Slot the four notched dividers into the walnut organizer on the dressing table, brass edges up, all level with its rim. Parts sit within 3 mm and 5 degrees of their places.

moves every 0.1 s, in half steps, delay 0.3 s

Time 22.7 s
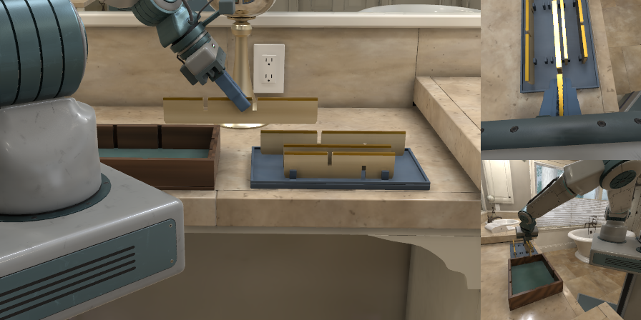C519 R497584563563578498497500400005e391501518

R393504485e429518437
R397508487e437520439
R407514488e449518445
R435522489e473506467
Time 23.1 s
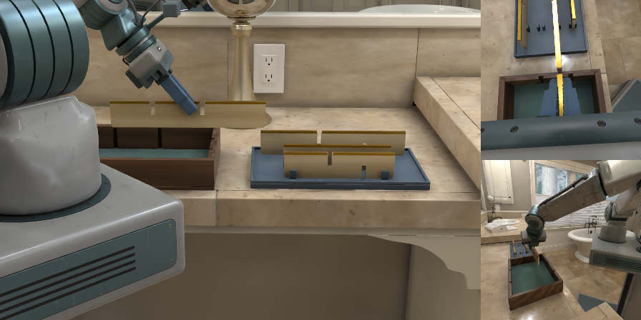C519 R474585560563578498497500400005e375504505

R462526494501500502500e491496487
R484520498e502494499
hold
hold
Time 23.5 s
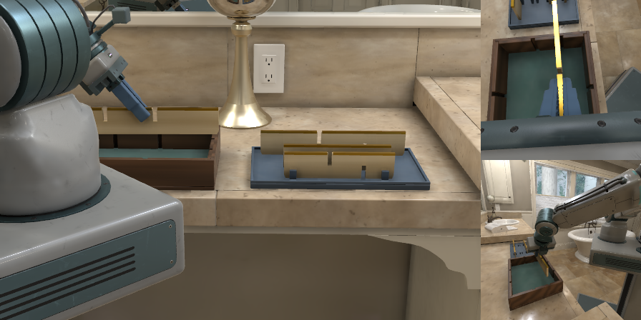C519 R458588557563578498497500400005e368506497

hold
R500500500
hold
R501508497
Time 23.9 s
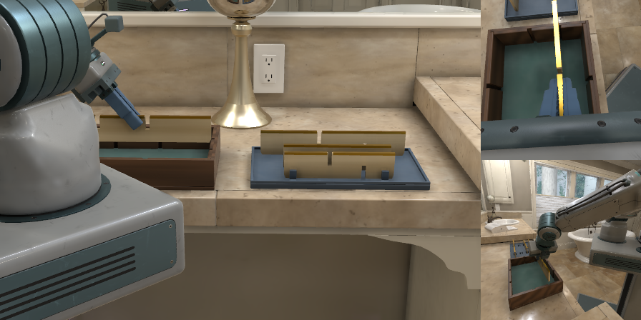C519 R456590557562578498497500400005e369505497

R501516497497500499500
R501520497
R499522498
R502526499
R502528499e505510511
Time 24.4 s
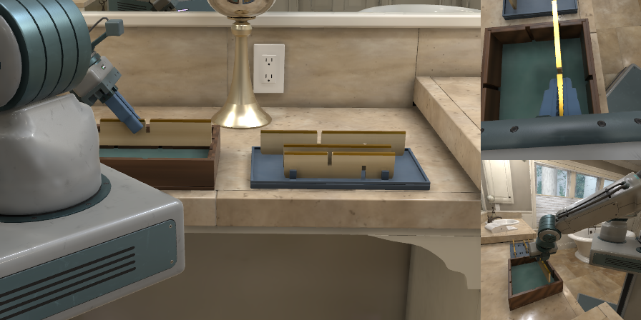C519 R456593557563578497497499400005e369507498

R500534500e509504513
R500534500e505510511
R500534500e506514513
R500530500
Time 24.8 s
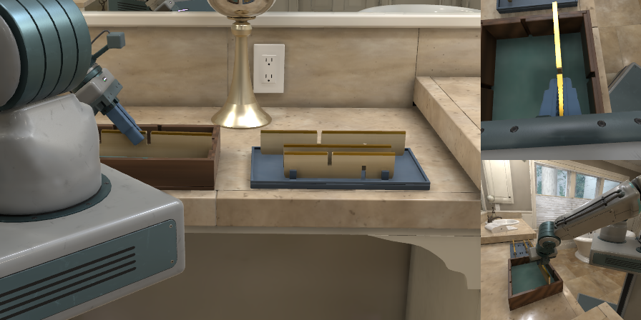C519 R457598557563578497497499400005e369509500

R500520500
hold
hold
R500500500501500502500
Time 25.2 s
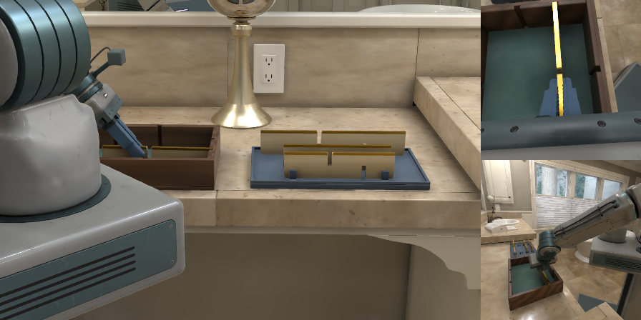C519 R457604557563578497496499400005e370512502

R500500500501500502521
hold
R500500500
hold
R500496500
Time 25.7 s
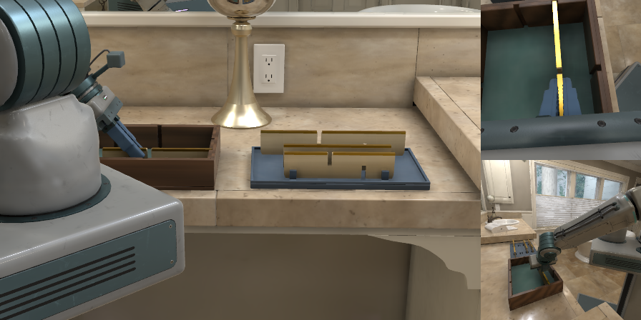C519 R456605557563578498497500400026e370512502

R500480500
R502458499
R511436498500498500500
R519426497500494500500
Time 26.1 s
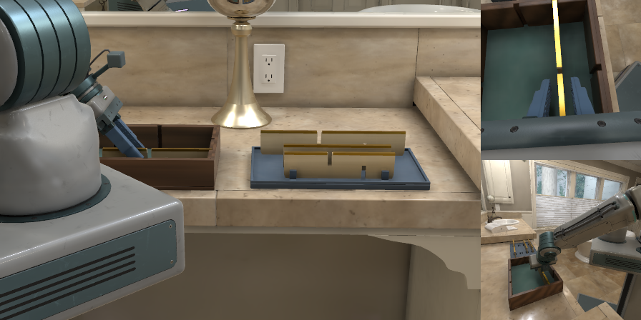C519 R456604557563578498497500400026e370511502

R526442499500482500500
R527466501498468501500
R531484503497460499500
R534490504499458498500
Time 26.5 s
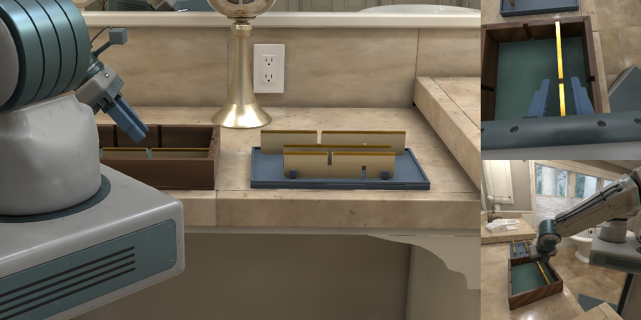C519 R459591557562578500500500400026e372500499

R537496502500458500500
R539498500498460501500
R540498502498460501500
R538498503498460501500
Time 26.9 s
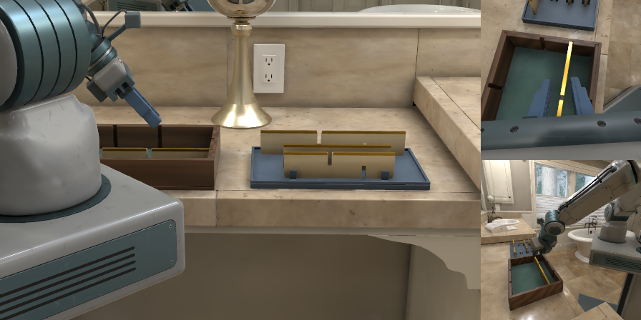C519 R465588558560578516527499404026e381486500

R537498502499458503500
R539498500501458502500
R539496500500460500500
R536496500498460501500e599466508
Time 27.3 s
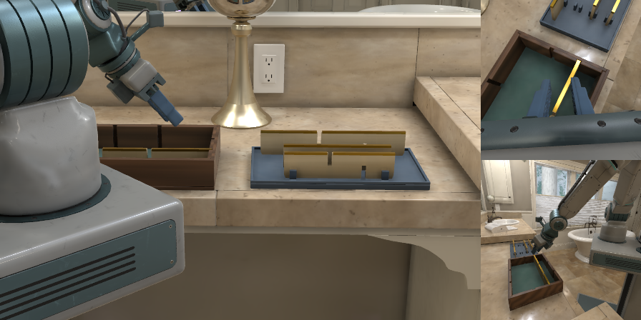C519 R473587558553579532554498416026e402471504

R534498501498458501500e589474508
R536500500499458503500e582484508
R539498500499458503500e575490508
R541498497498460501500e566496509
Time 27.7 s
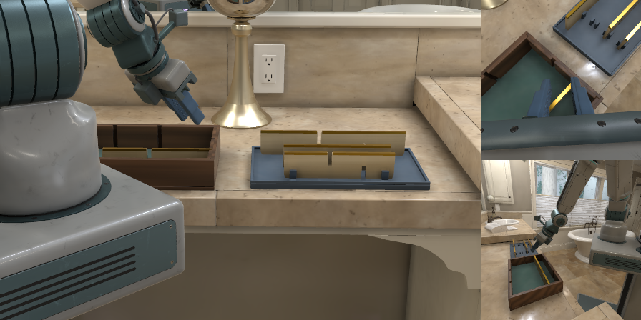C519 R481586559541579545576498435026e423463506

R541498497498460501500e559504513
R542500498500458500500e551512519
R545500499498458501500e541522525
R544500497498458501500e533530531
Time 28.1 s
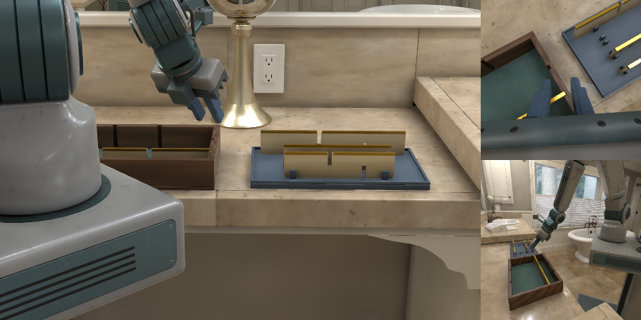C519 R489586559526580555591499459026e436462508

R541500497498458501500e527538537
R540500495500458500500e521546542
R534500497500460500500e516554545
R529500497500460500500e525546537
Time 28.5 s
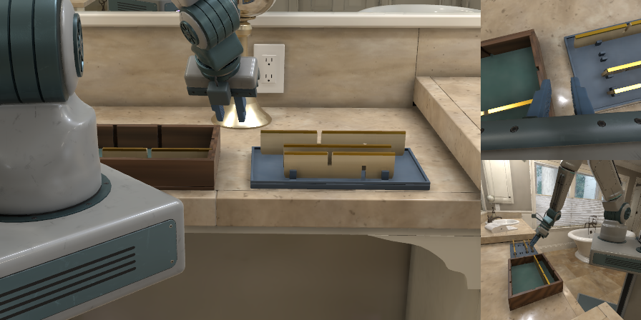C519 R498586558508580559599499488026e444468514

R527498497500458500500e532542529
R530498494500458500500e532546529
R530500494497460499500e537544526
R529502497499460498500
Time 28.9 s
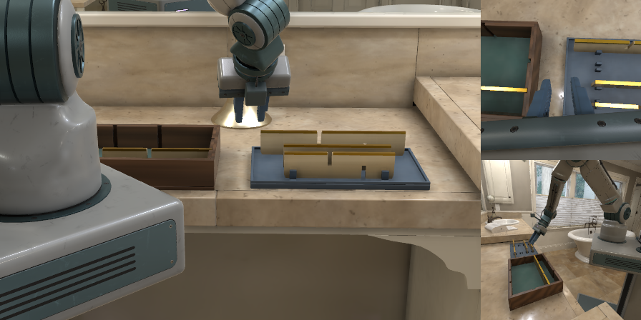C519 R505586558491580559599499517026e449478522

R531500496500460500500
R532500493500458500503
R532500493499458498500e540546517
R532502493499460498500e537552519
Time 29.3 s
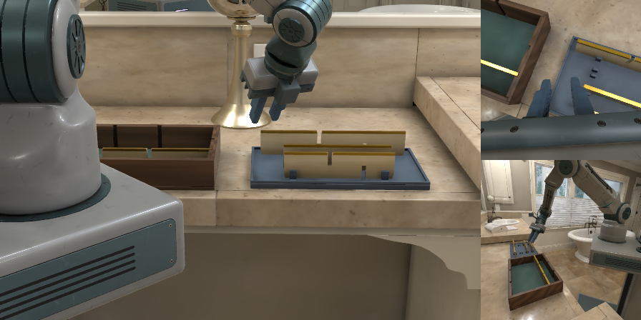C519 R511586556474581553590499545026e457485526

R533502495500460500500e541546511
R536500493500460500500e549534501
R537500490499460498500
R536500493499460498500
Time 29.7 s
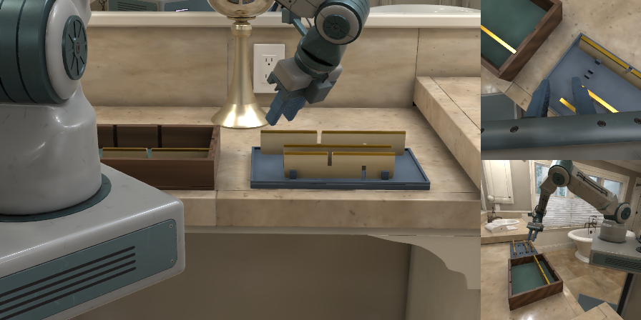C519 R517586555461581543573499569029e466494528

R536502493498460501500
R538502492498458501500
R538502492499458498500
R538502492499460498500
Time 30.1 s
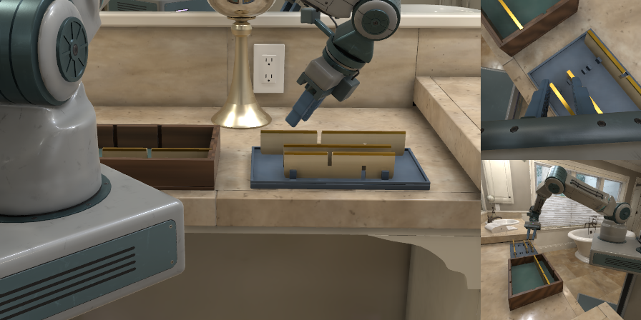C519 R525586553451582530550499587029e476501528

R538502492500462500500
R537502490500464500500
R529500493500470500500
R519500497500480500500
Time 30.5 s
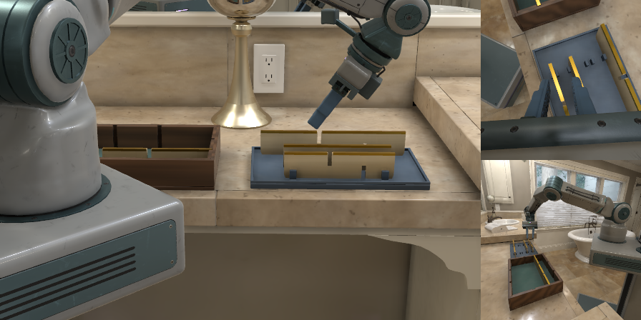C519 R533587552444582513523500597029e486509526

R511502498500490500500
hold
hold
hold
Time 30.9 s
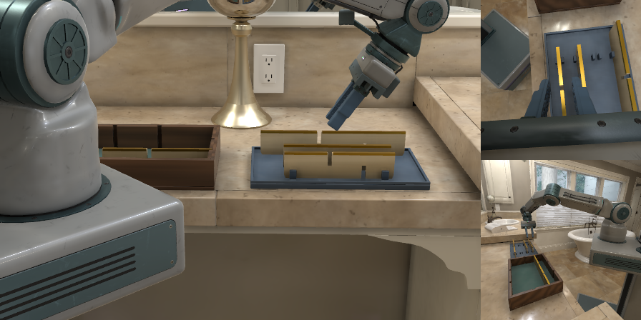C519 R538587550443582502504500600029e491513524

R503518501499500498497
R504538499499500498494
R506558498
R505564497502500499497e513530498
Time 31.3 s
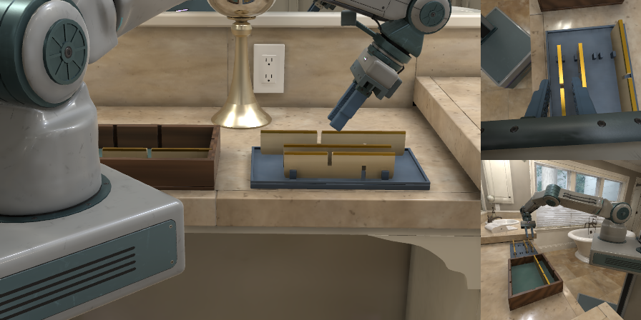C519 R538588550443582502503500600026e491514524

R502560499
R500548500
R500530500
hold
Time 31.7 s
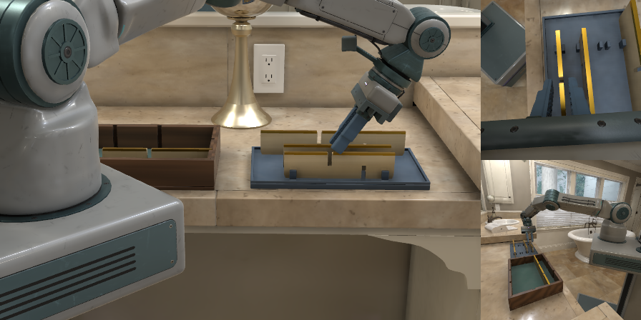C519 R539600550444582502503499600020e493521524

hold
R500498500500500500480
hold
hold
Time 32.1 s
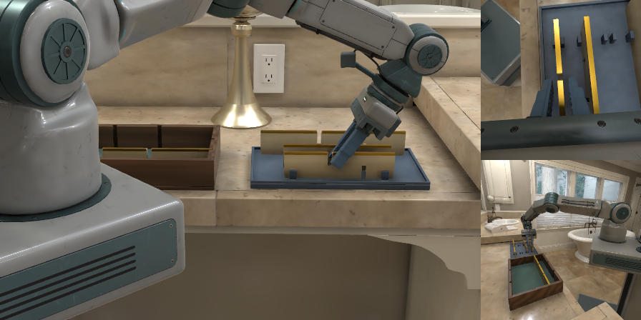C519 R539604550444583502503499600020e494523524

hold
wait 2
R500480500
R499456498
R496426501
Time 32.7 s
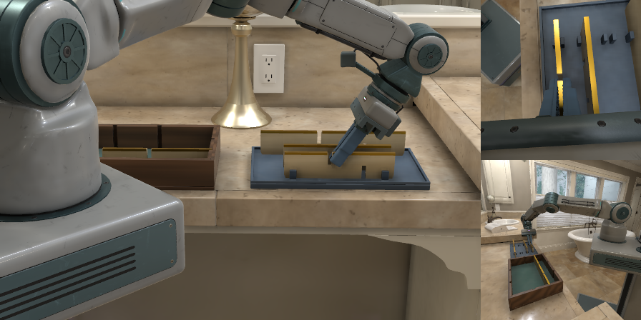C519 R539604550444583502503500600005e494523524

R488410501500502500500
R467424508500514500500
R441450513500526500500e436434516
R419478519498536501500e421436519
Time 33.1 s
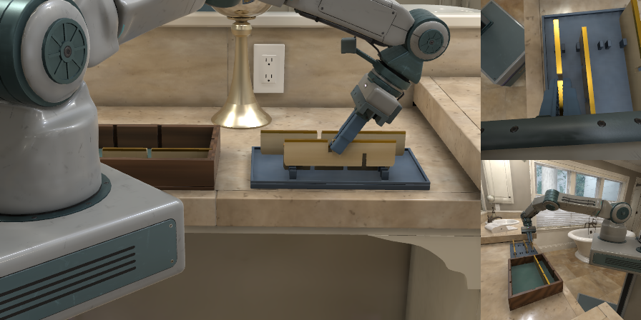C519 R539593550444583503504499600005e491515525

R410490520499540503500
R407498519501540502500
R410500520500540500500
R410500520500540500500
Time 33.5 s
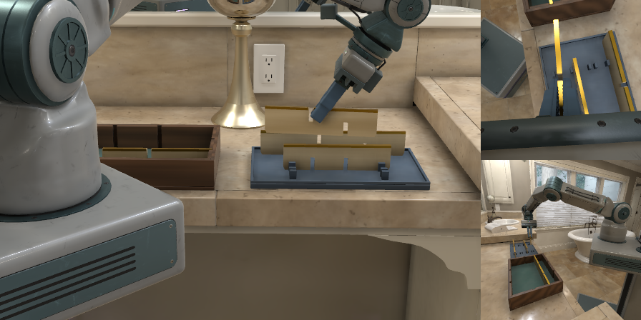C519 R526584553445583513523500597005e476502528

R410498520500540500500
R410498520500540500500
R410500520500540500500
R410500520500540500500
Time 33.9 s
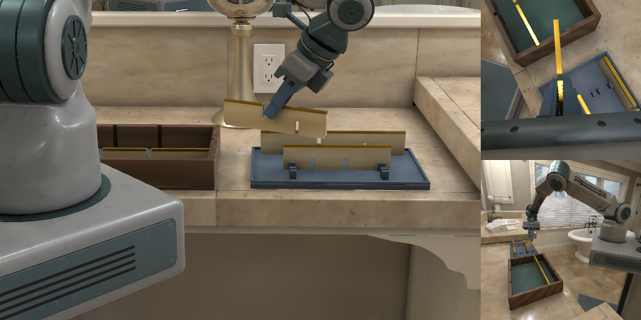C519 R507584557451582529550500587005e457493530

R409500518500540500500e407458473
R410500517500540500500
R410502517500540500500
R411502519500540500500
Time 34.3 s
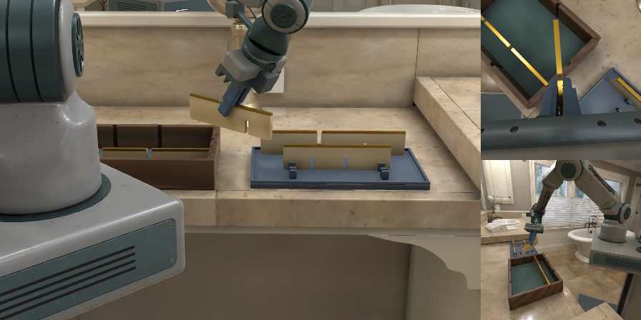C519 R489584561461583541573500569005e437485526

R411502519500540500500
R413502517500540500500
R412502516500540500500e412476441
R412502516500540500500
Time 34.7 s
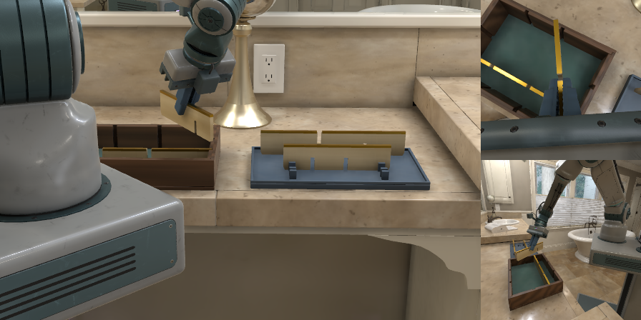C519 R470585565475583550589500545005e417479518

R416502515500540500500
R427506513502540499500
R437510511502536499500
R454520507500522500500
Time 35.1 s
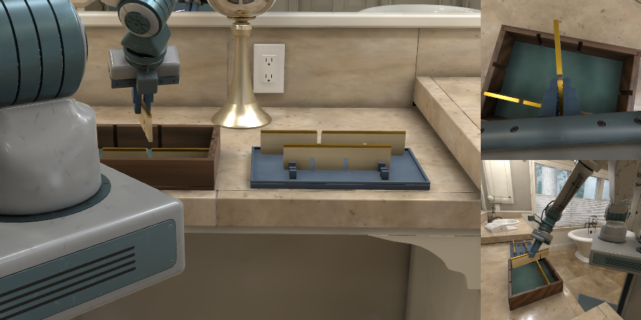C519 R452585568490583555598500518005e399475506

R468526507
R484520506
R494508502500500500500
hold
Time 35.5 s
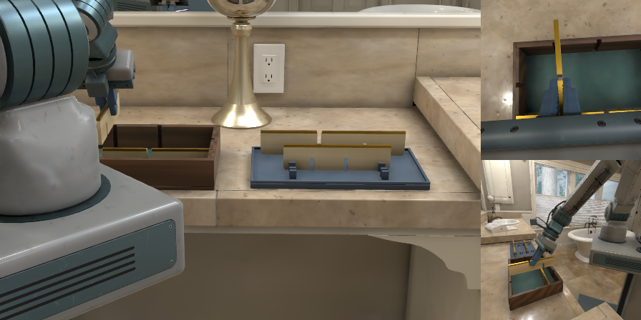C519 R440588570502583556600500497005e389477500

hold
R502506499e504502507
R503514498499500503500
R503520498
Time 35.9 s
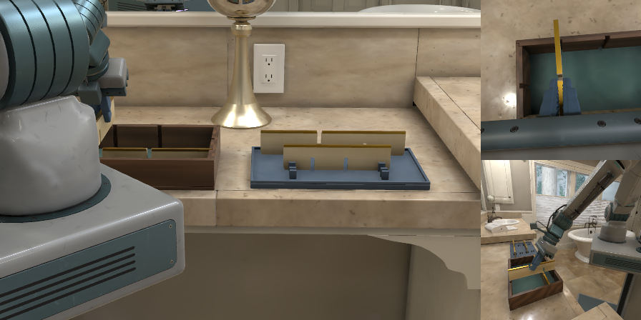C519 R439590570502583556600500497005e389478500

R500522500
R500524500
R500528500
R500532500
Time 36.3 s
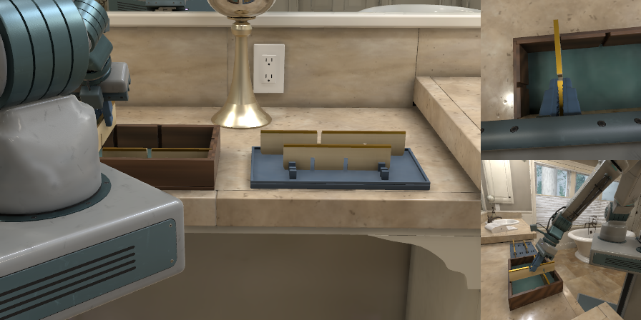C519 R439593570501583556600501497005e389481503

R500534500
R500532500
R502528499
R501518497
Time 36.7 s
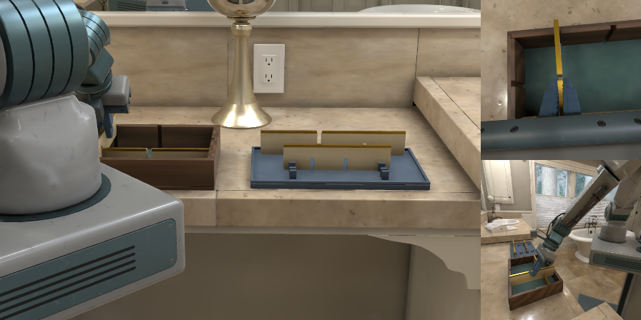C519 R439599570501583556600501497005e386488506

hold
hold
hold
R500500500499500498521
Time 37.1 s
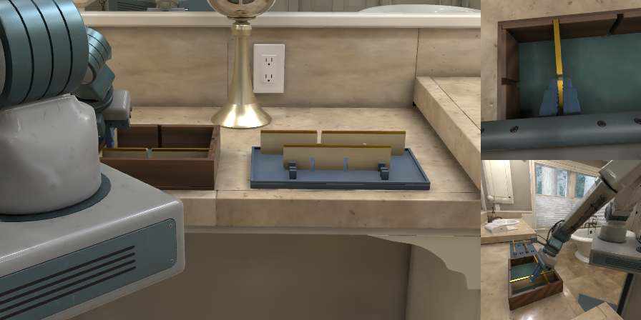C519 R439604570501583556600501497005e385492508

hold
hold
hold
R500488500
R500472500
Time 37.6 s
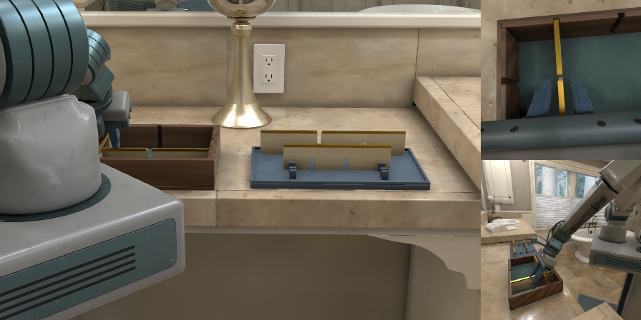C519 R439604570502583556600500497026e384492508

R504446499e524442479
R512424499e539418469
R530424502501508502500
R554448505503524501500
